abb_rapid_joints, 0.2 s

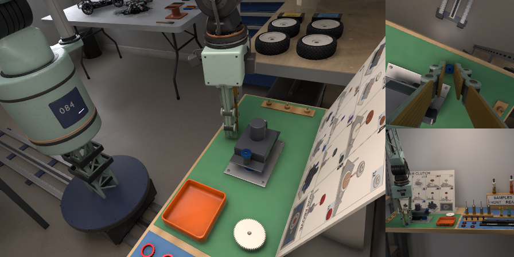R joints -7 45 109 0 26 -8, 764 88 29, 0 0 -100, -26 97 0, 19. Torso joints 167. Camera 998 -371 475, -48 60 -65, 84 51 -15
MoveAbsJ [-6.8,45.1,108.7,0.0,26.1,-8.1], vmax, fine, tool0;
g_MoveTo 19.2;
Set_torso [167.3];

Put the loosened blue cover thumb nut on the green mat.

MoveAbsJ [-6.8,45.3,108.7,-0.1,26.0,-8.0], vmax, fine, tool0;
g_MoveTo 30.5;
